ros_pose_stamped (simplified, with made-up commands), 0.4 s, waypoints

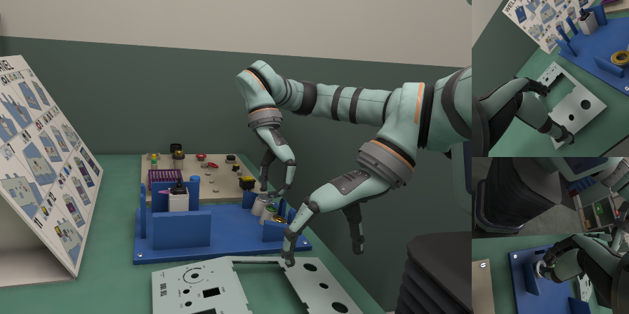R 502 -147 47, 26 3 -97, -60 79 -14, 12, tips 13 29 104, 20 53 105, 5 53 104. L 483 82 59, 0 0 -100, -99 -11 0, 81, tips 13 9 103, 18 -88 104, 3 -89 105. Base. Camera 661 447 294, -15 -94 -29, -99 13 7
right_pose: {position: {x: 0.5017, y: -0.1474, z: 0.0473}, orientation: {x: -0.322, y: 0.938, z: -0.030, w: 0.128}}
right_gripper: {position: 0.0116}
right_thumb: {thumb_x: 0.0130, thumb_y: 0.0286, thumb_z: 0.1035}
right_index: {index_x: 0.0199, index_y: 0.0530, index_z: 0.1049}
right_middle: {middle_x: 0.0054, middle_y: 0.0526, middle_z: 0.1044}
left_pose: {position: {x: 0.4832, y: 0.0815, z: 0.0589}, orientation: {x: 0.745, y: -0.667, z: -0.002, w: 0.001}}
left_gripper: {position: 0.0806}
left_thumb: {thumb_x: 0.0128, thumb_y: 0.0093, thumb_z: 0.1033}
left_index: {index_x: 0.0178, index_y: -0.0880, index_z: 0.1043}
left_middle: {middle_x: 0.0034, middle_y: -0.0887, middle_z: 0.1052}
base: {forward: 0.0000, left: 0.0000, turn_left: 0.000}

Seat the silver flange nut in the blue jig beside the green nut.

right_pose: {position: {x: 0.5046, y: -0.1466, z: 0.0416}, orientation: {x: -0.322, y: 0.938, z: -0.031, w: 0.127}}
right_gripper: {position: 0.0164}
right_thumb: {thumb_x: 0.0129, thumb_y: 0.0252, thumb_z: 0.1040}
right_index: {index_x: 0.0201, index_y: 0.0534, index_z: 0.1051}
right_middle: {middle_x: 0.0054, middle_y: 0.0539, middle_z: 0.1059}
left_pose: {position: {x: 0.4834, y: 0.0815, z: 0.0588}, orientation: {x: 0.745, y: -0.667, z: -0.003, w: 0.001}}
left_thumb: {thumb_x: 0.0127, thumb_y: 0.0093, thumb_z: 0.1033}
left_middle: {middle_x: 0.0034, middle_y: -0.0885, middle_z: 0.1053}
